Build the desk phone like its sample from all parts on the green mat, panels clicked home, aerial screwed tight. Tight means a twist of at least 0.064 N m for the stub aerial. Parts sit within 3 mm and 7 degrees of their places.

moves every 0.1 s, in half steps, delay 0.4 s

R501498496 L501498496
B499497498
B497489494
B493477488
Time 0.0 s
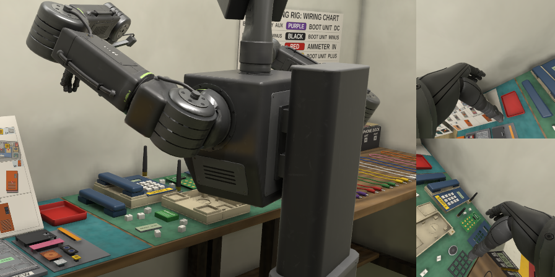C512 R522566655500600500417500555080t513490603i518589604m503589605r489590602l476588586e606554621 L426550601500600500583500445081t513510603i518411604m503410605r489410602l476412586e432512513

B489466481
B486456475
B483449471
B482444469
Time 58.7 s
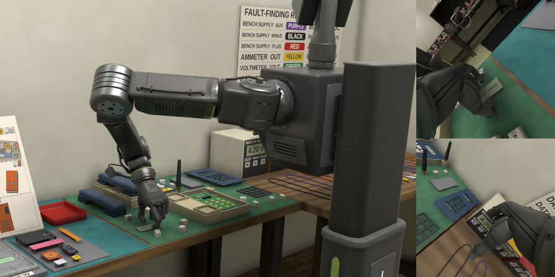C512 R556593700500600500419500559080t513490603i518589604m503590605r489590602l476588586e651546685 L470633583500600500439500579024t513486591i513435591m505463563r492466556l482467550e453543548

L500498498
L500498498
hold
Li500500501
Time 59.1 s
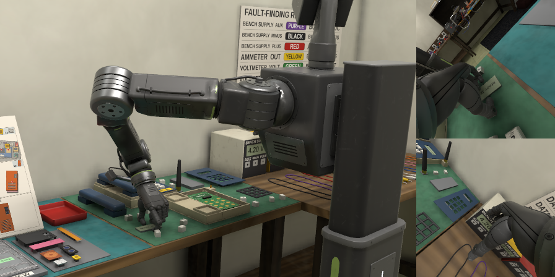C512 R556593700500600500419500559080t513490603i518589604m503590605r489590602l476588586e651546685 L470635583500600500439500579024t513486590i513435591m505463563r492466556l482467550e452544549

hold
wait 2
Lt501497500i500503500
Lt501495500i501505500
hold
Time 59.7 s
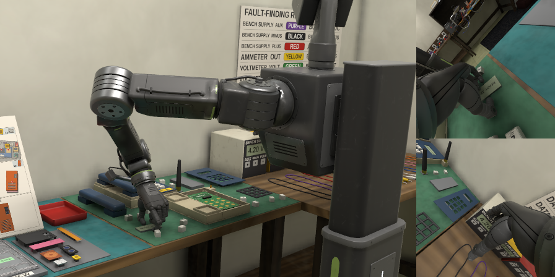C512 R556593700500600500419500559080t513490603i518589604m503590605r489590602l476588586e651546685 L470635583500600500439500579024t513486591i513435592m505463563r492466556l482467550e452544549

Li500505500
Li500505500
Lt500498500i500505500
Lt500497500i500505500
Lt500500499i500501499
Lt500498499i500503499m500500498r500500499l500500499
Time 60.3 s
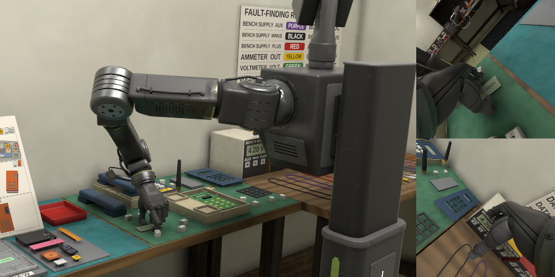C512 R556593700500600500419500559080t513490603i518589604m503590605r489590602l476588586e651546685 L470635583500600500439500579017t514482591i514440592m505463563r492466556l482467550e452544549

Lt500496498i501505498m500500497r500500497l501500498
L500498498
L503482496t501495499i501506498m500500497l501500498
L504462499r500500498l501500498
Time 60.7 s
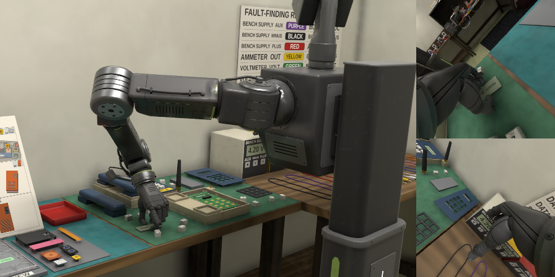C512 R556593700500600500419500559080t513490603i518589604m503590605r489590602l476588586e651546685 L470635583500600500439500579015t514481591i514443592m505463563r492466556l482467550e452544549

L516440515500498500500m500500497r500500498
L528432538t500495498r500500498l500500498e503464519
L545448565500496500500e502472553
L557470588500496500500m500500497r500500498l500500498e506486591
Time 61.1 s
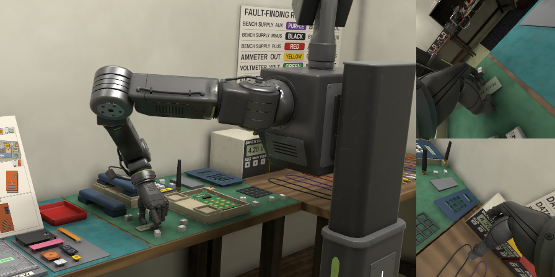C512 R556593700500600500419500559080t513490603i518589604m503590605r489590602l476588586e651546685 L470634583500600500439500579014t514480591i514444592m505463559r492466553l483467548e452544548

L564490603500494498500e509500605
L567498608500494498500r500500498l500499498e516506613
L567500608502494498500m500499498r500499498
L567498608502494500500
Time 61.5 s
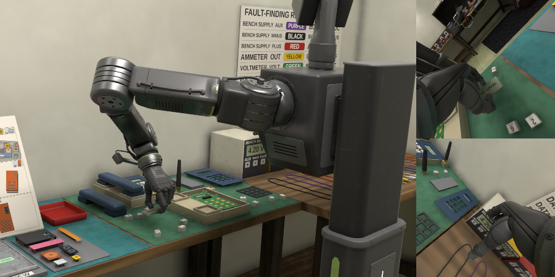C512 R556593699500600500419500559080t513490603i518589604m503590605r489590602l476588586e651547685 L475624590499600500438499579014t515480591i514444592m505463556r492466551l482467546e453539550

L569498608502494500500
L567500608502494498500e540518603
L568500606502494498500r499499499l500499499
L564500603502494498500
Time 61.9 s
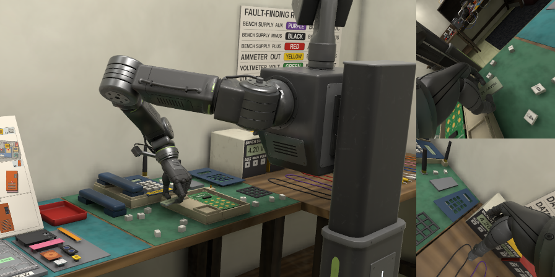C512 R556593700500600500419500559080t513490603i518589604m503590605r489590602l476588586e651546685 L485624608500600500436500577014t515480591i514444592m505463553r492466548l482466544e455539568

L555504588
L543508567502496500500e539522562
L527516540e527520540
L515522519e518516524
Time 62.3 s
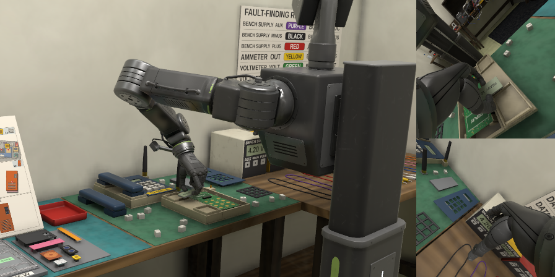C512 R556593700500600500419500559080t513490603i518589604m503590605r489590602l476588586e651547685 L496624626500600499433500574014t515480591i514444592m505462553r492465547l482466543e461542585

L505518505
L500510500
hold
hold
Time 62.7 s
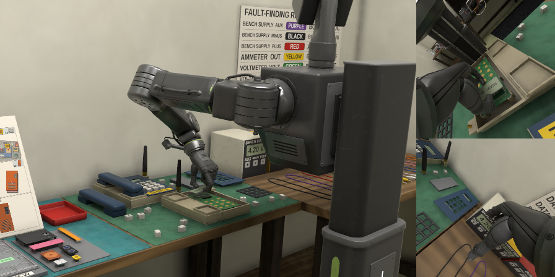C512 R556593700500600500419500559080t513490603i518589604m503590605r489590602l476588586e651546685 L503625637500600499432500573014t515480591i514444592m505462553r491465547l482465543e467545596

hold
hold
hold
L500500500497500504500
L500502502491500515500
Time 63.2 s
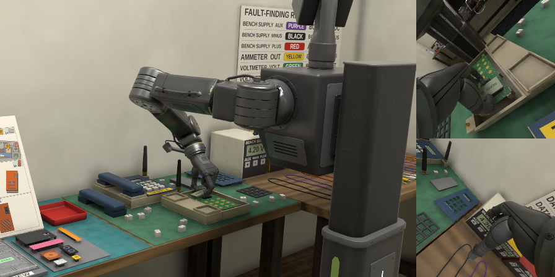C512 R556593700500600500419500559080t513490603i518589604m503590605r489590602l476588586e651546685 L503627638500600500432500573014t515480591i514444592m505462553r491465547l482465543e468547597

L499504504486500520500
L499506504486500520500
L500506502
hold
L501500496500500502500
hold
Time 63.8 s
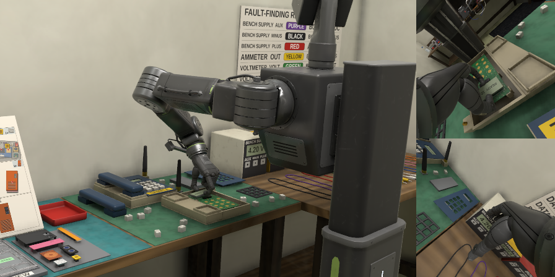C512 R556593700500600500419500559080t513490603i518589604m503590605r489590602l476588586e651546685 L503628638493600495432499573014t515480591i514444592m505462553r491465547l482465543e470547600

hold
hold
Lt500498499i501503499
Lt500500499i500501500
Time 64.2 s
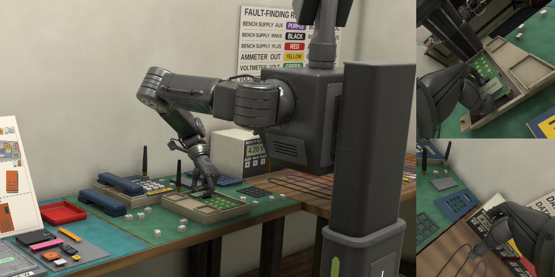C512 R556593700500600500419500559080t513490603i518589604m503590605r489590602l476588586e651546685 L503629639489599492432498573014t515480591i514444592m505462553r491465547l482465543e472547602

Lt500501500i500499500
Lt500502500i500498500
L498500498t500503500i500497500
Lt499503500i499497500
Li499497500
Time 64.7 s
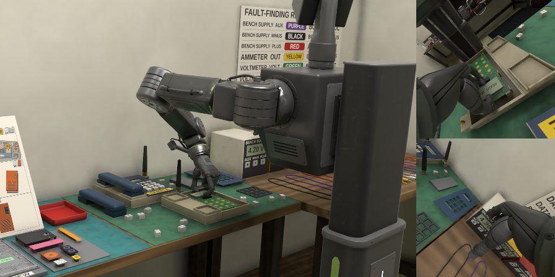C512 R556593700500600500419500559080t513490603i518589604m503590605r489590602l476588586e651546685 L503629639489599492432498573014t515480591i514444592m505462553r491465547l482465543e472547602

Lt500501500
L501494496505500493500
L499486496513500482500i499497500e475498473
L497482495517500477500t500494499i500505500m500501510r500501508l500502507e470498466
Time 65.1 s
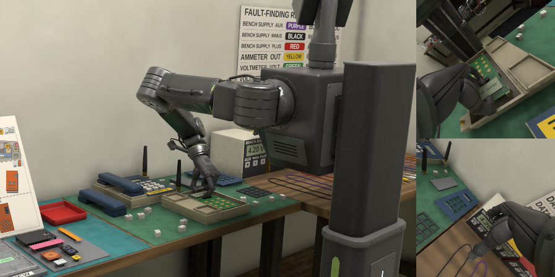C512 R556593700500600500419500559080t513490603i518589604m503590605r489590602l476588586e651546685 L502629639489599492432498573019t514483591i514441591m505462553r491465547l482465543e472547602

L497486495513500482500t500488500i501512500e478498474
L500492498t500488500e492496488
L504498499i501505500
L504502499t500504499i500501499
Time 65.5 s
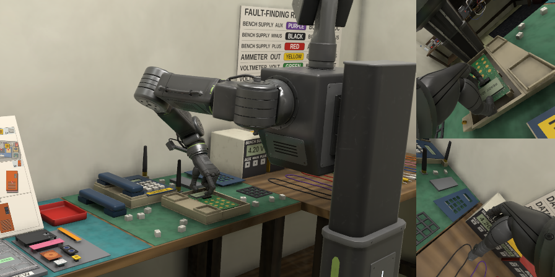C512 R556593700500600500419500559080t513490603i518589604m503590605r489590602l476588586e651546685 L503628639494600496432499573020t514483591i514439592m505462553r491465547l482465543e471547600

L502504498t500503498i501504498m500500498r500500499l501500499
L501506496t500502500i500501500m499500500r500500501l501500500
Lt500498501m500500501
Lt500497501m500500501l500500501
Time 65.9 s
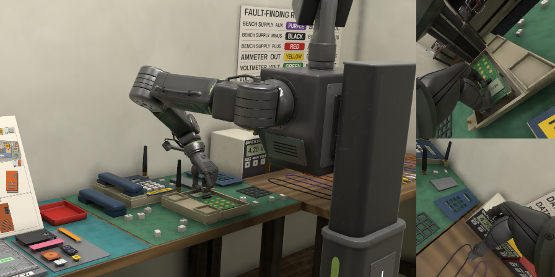C512 R556593700500600500419500559080t513490603i518589604m503590605r489590602l476588586e651546685 L503626639500600500432500573002t514471591i515450592m505463562r491466555l482467550e468546597

Lt501500500i500501500
Lt501497499i501504499m500500499r500500499l500500499
L500498498t500498500i500501500m500499500r500501500l501500500
Lt500497499i500501499m500499500
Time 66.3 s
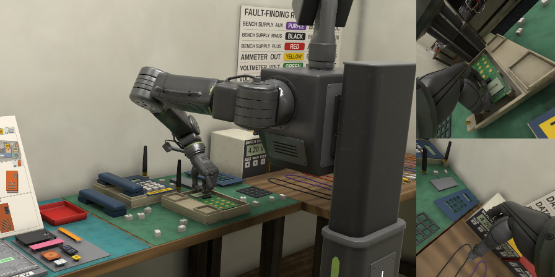C512 R556593700500600500419500559080t513490603i518589604m503590605r489590602l476588586e651547685 L503627639500600500432500573004t514474591i515451591m505464562r491466556l482467550e468547597

L500504498t499499500i499498501m500500501l500500501
L500508498t500499500
L500512498
L500512498
hold
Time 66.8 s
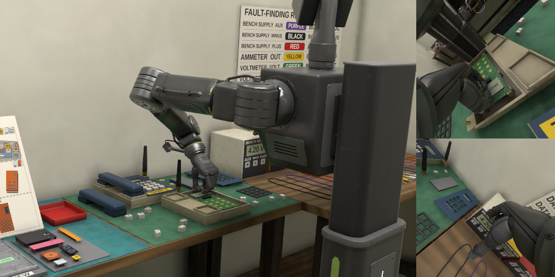C512 R556593700500600500419500559080t513490603i518589604m503590605r489590602l476588586e651547685 L503627639500600500432500573000t515471590i516453591m505463562r491467556l483467550e468547597

L498508498r500499500
hold
hold
Rm500499500 L498506498
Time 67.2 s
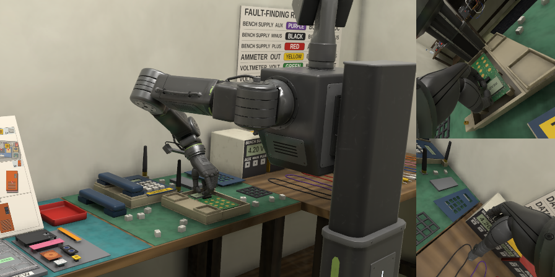C512 R556593700500600500419500559080t513490603i518589604m503590605r489590602l476588586e651546685 L503629639500600500432500573000t515470590i515452591m505463563r491467556l482467550e469548598

Ri498500500m500487500r500493501l500499501 Lt500500501i500499502
Ri497500500m500460488r500468497l501483506
Ri496500500m501454471r501447475l505456499
Ri497500500m502466461r502456458l506448476 Lt500501501
Rm502486470r501478462l504466460 Li499499502
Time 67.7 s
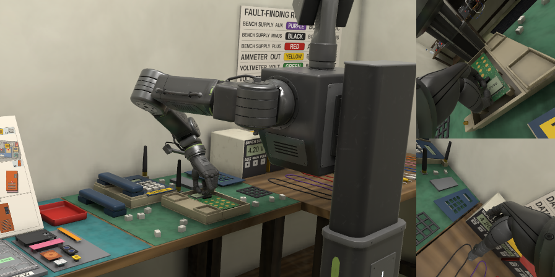C512 R556593700500600500419500559080t513490603i518589604m503589605r489590602l476588586e651546685 L503629639500600500432500573000t515470590i515452591m505463563r491466556l482467551e469548598

Rr501496480l501490469
Rl500501485
Li499498503
Rr500501497l500500497 L500500498
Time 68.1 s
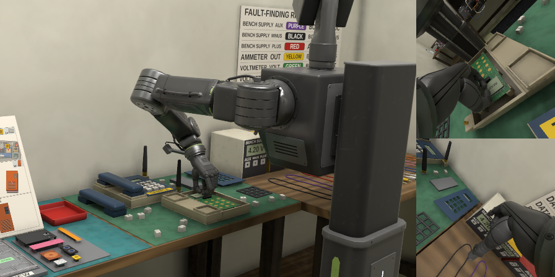C512 R556593700500600500419500559061t513490603i513589604m505539571r491534570l482535575e651546685 L503629639500600500431500573000t515470590i516451591m505463563r491466556l482467551e469548598

hold
Rr500500498
hold
L500498498
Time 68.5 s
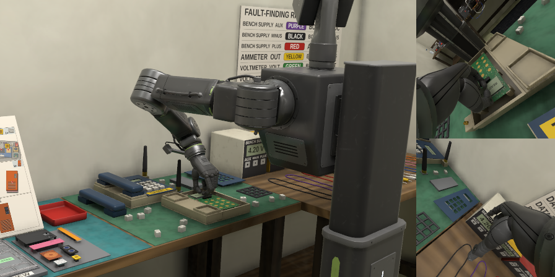C512 R556593700500600500419500559061t513489603i513589604m506537563r492533559l482533551e651546685 L503629639500600500432500573000t515470590i515452591m505463563r491466556l482467551e469548598

Li499497502
hold
Lt500500499
hold
Li500498501
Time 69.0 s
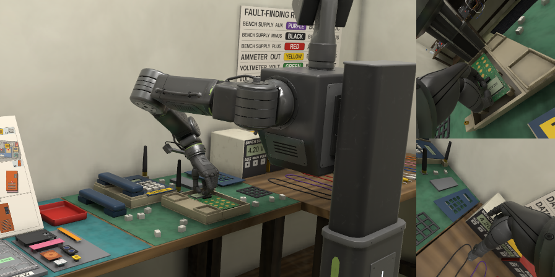C512 R556593700500600500419500559061t513489603i513589604m506537563r492534556l482533550e651547685 L503628639500600500432500573000t515470591i515452592m505463563r491466556l482467551e469548598

Li500498500
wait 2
R486510489500502500500t500504501i500496501 Lt500503500i499496500
R468522478500504500500t500508501i499491500 L498496498
R441548465500508500500t500511496i500488494 L497482495e500480500
R424568451500512500500t500513490i500486487 L491466492500496500500i500500499e494470491
R425588433500514500500t500512487i500491488 L483456485500478500500i500502499e479464470
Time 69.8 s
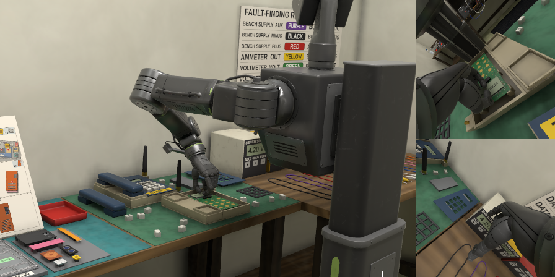C512 R556593700500600500419500559060t513490603i513589604m506537563r492534556l482533550e651547685 L503628639500600500432500573002t515470590i515449592m505463563r491466556l482467551e469548598

R440600416502514500500t500509497i500495500m500500499r500500499 L472456476500456498500e464466444
R472602399502514502500t500500497i500500498 L461464468500436498500
R502598392502514502500t500501498i500500499 L456474463500424498500
R518588402500514502500t500508498i501491496m500500499r500500499l501500499 L454482461498420500500
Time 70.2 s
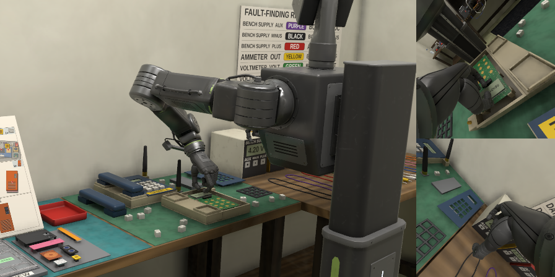C512 R547601694500600500422501563036t513505598i513571596m506537563r492534556l482533550e642547691 L503625638500600500431499572006t514473590i515446592m505463563r491466556l482467551e468545597

R521580420t499499499i500500498m500500501r500500501l501500500 L454484463498418500500e453510390
R515570450500506500500t500500499i500500499r500500501 L454484463500418500500
R509560473t500497498i500505500m500500501l500500501 L454484463500418498500
R504540489t500499498i500502500 L454484463500418498500
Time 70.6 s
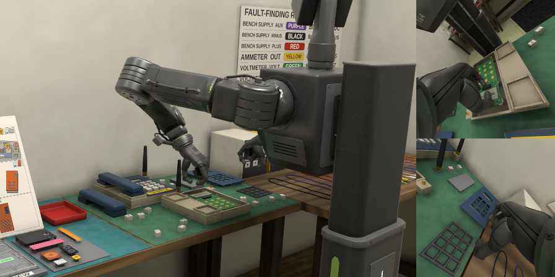C512 R542618679500600500428500569031t513509593i513569593m506537562r492534555l482533550e626554697 L496620634500600501410500543005t515473590i515448592m505463563r491466556l482467551e461540586

L454484463500418498500e484508387
L454484463500418500500e492504391
L454484463500418500500
R500500498 L454484465500418500500e505498395
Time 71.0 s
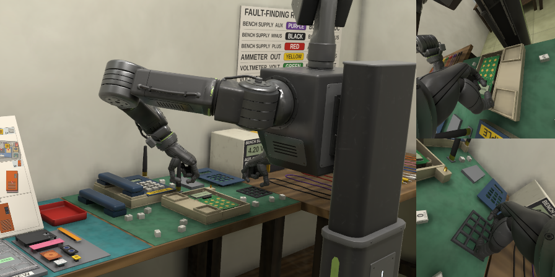C512 R545630671500600500430500572029t513510592i513568592m506537563r492534556l482533550e621563697 L488617628500600500400500498005t515473590i515448592m505463563r491466556l482467551e454541567

Re495494503 L454484465500418498500e513504397
L454484465500418498500e515512395
L454484463500418500500e521516400
L454484463500418500500e525518409
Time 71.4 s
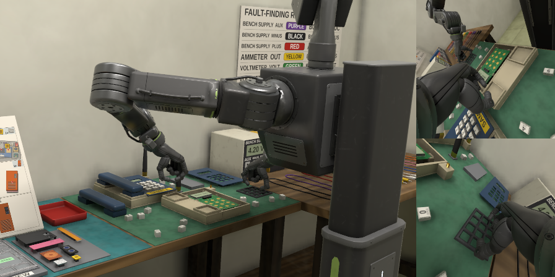C512 R545631670500600500430500572030t513510591i513569592m506537563r492534556l482533550e620565697 L481615622500600500412500452005t515473590i515448592m505463563r491466556l482467551e453541548

L454484463500418500500
L454482463500416500500
L456482465500416500500
L456484465500416500500
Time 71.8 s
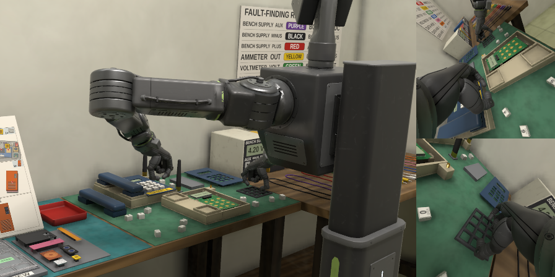C512 R545631670500600500430500572030t513510591i513569592m506537563r492534556l482533550e619564697 L473612616500600500444500417005t515473590i515448592m505463563r491466556l482467551e455542531

L454484465500418500500
L454484463500418500500
L454484463500418500500
L457484468500424500500
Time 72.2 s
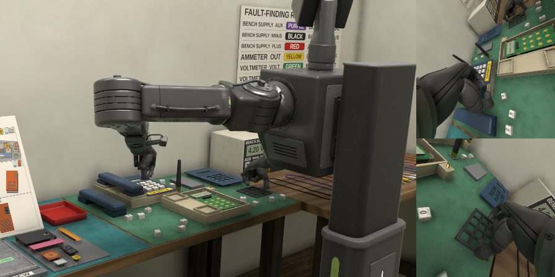C512 R545631670500600500430500572030t513510591i513569592m506537563r492534556l482533550e619565697 L465609610500600500488500401005t515473590i515448592m505463563r491466556l482467551e460544517

L462486473500436500500
L477490481500458502500
R502500500 L490496490500478502500
hold
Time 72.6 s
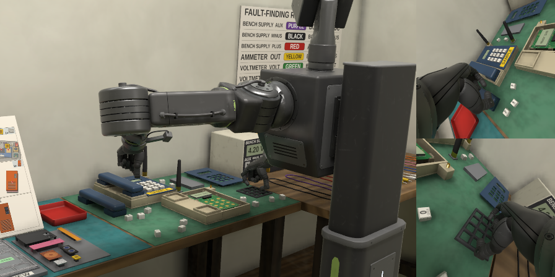C512 R545631670500600500430500572030t513510591i513569592m506537563r492534556l482533550e619565697 L457607604501600501534500406005t515473590i515448592m505463563r491466556l482467551e465547509

hold
hold
hold
hold
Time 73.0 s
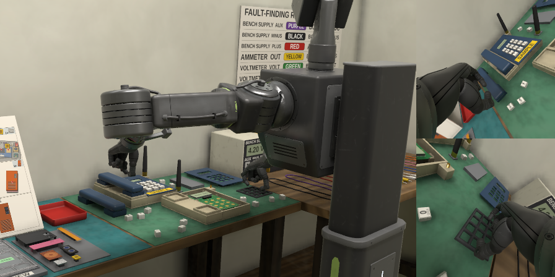C512 R545631670500600500430500572030t513510591i513569592m506537563r492534556l482533550e619565697 L453606601500600501555501417005t515473590i515448592m505463563r491466556l482467551e466548507

hold
R504498501
L502498500
hold
R502500500
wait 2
R500502500
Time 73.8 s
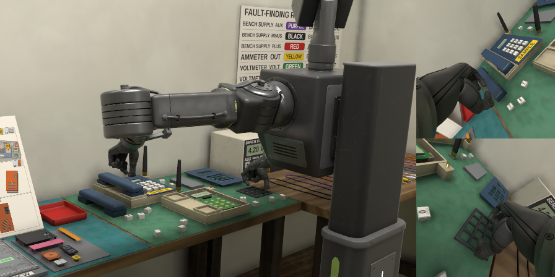C512 R545631671500600500430500572030t513510591i513569592m506537563r492534556l482533550e620565697 L453606601500600501555501417005t515473590i515448592m505463563r491466556l482467551e466548507

R500506500
R500510500
R500514500
R500514500
R502514498
R502514498
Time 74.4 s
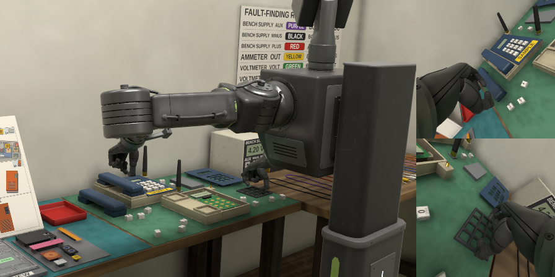C512 R545632671500600500430500572030t513510591i513569592m506537563r492534556l482533550e620565697 L453606601500600501555501417005t515473590i515448592m505463563r491466556l482467551e466548507

R502514498
R502512498
R502498500
R502498500
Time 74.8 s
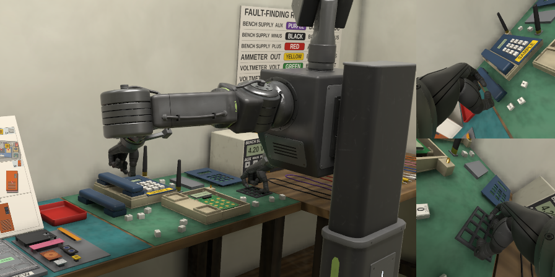C512 R545634671500600500430500572030t513510591i513569592m506537563r492534556l482533550e619566697 L453606601500600501555501417005t515473590i515448592m505463563r491466556l482467551e466548507

hold
hold
hold
hold
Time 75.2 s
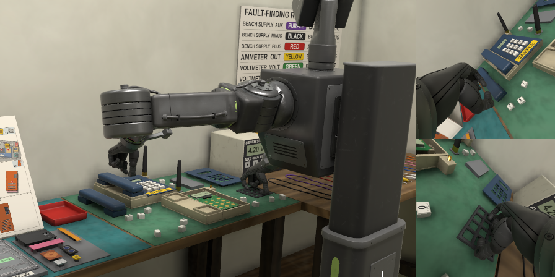C512 R545635671500600500430500572030t512510591i513569592m506537563r492534556l482533550e619566697 L453606601500600501555501417005t515473590i515448592m505463563r491466556l482467551e466548507

R502500498498500502500
Rt500502500i500497500
Rt500505500i500495500
Rt501505500
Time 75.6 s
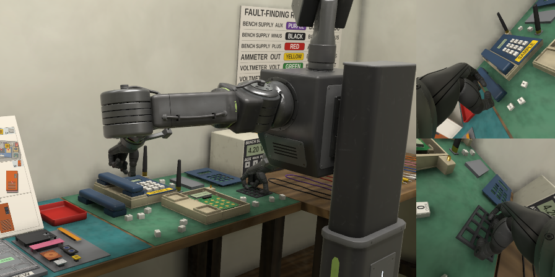C512 R545635671500600500430500572030t513510591i513569592m506537563r492534556l482533550e619567697 L453606601500600501555501417005t515473590i515448592m505463563r491466556l482467551e466548507

Rt501505500i501495500
Rt500501499i500498499m500500499r500500499
Rt501504499i501495498m500500498r500500498l500500498
R500498500t500505499i501494498m500500497r500500497
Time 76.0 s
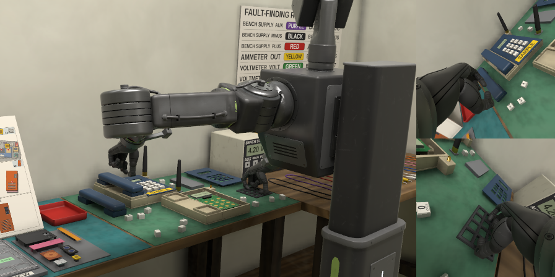C512 R545635671500600499430500572026t513512591i513566592m506537563r492534556l482533550e620566696 L453606601500600501555501417005t515473590i515448592m505463563r491466556l482467551e466548507

R500482500500498500500m500500497l501500498
R498462498m500500497r500500498l501500498
R483440485m500500497r500500498
R459432468r500500498l500500498e423456518
R427446446m500500497r500500498l500500498e345422524
